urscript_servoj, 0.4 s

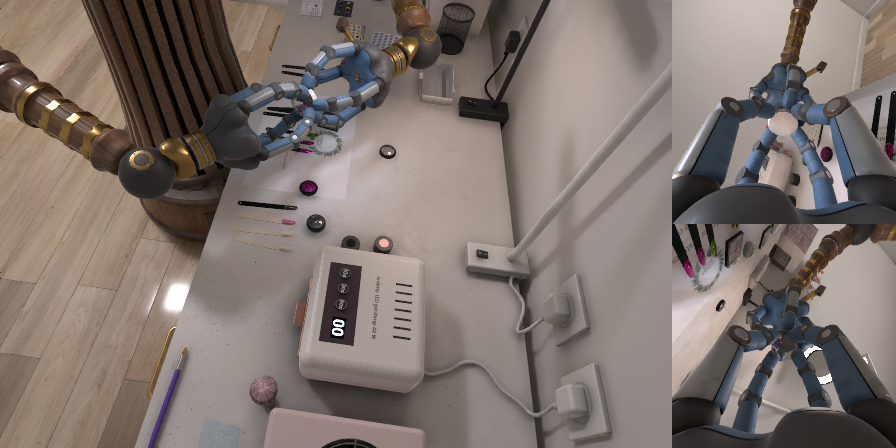R joints 59 35 -88 78 129 -67 -89, 635 -22 906, 1 100 0, 18 -1 98, 31, tips 0 -24 181, 25 -1 180, 2 27 181, -26 2 180. L joints 57 37 -92 78 134 -64 -32, 635 11 906, 0 -100 1, -94 -1 -34, 37, tips 0 28 178, 29 -1 177, -1 -29 179, -27 1 177. Torso joints 392. Camera 1131 -360 1442, -40 38 -84, 61 79 7
servoj([1.0303, 0.6050, -1.5397, 1.3682, 2.2514, -1.1651, -1.5543]) # right
rq_move(214) # right
set_thumb([0.000, -0.024, 0.181]) # right
set_index([0.025, -0.001, 0.180]) # right
set_middle([0.002, 0.027, 0.181]) # right
set_ring([-0.026, 0.002, 0.180]) # right
servoj([1.0033, 0.6539, -1.5972, 1.3613, 2.3336, -1.1172, -0.5535]) # left
rq_move(207) # left
set_thumb([0.000, 0.028, 0.178]) # left
set_index([0.029, -0.001, 0.177]) # left
set_middle([-0.001, -0.029, 0.179]) # left
set_ring([-0.027, 0.001, 0.177]) # left
set_torso([0.392])

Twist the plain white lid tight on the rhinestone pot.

servoj([1.0446, 0.6277, -1.5790, 1.3856, 2.2799, -1.1486, -1.4468]) # right
rq_move(233) # right
set_thumb([0.000, 0.010, 0.160]) # right
set_index([-0.019, 0.000, 0.149]) # right
set_middle([0.000, -0.020, 0.148]) # right
set_ring([0.019, 0.000, 0.149]) # right
servoj([0.9800, 0.6535, -1.5753, 1.3358, 2.3297, -1.1312, -0.6700]) # left
rq_move(227) # left
set_thumb([0.000, -0.002, 0.159]) # left
set_index([-0.009, 0.000, 0.152]) # left
set_middle([-0.002, 0.015, 0.148]) # left
set_ring([0.013, -0.002, 0.149]) # left
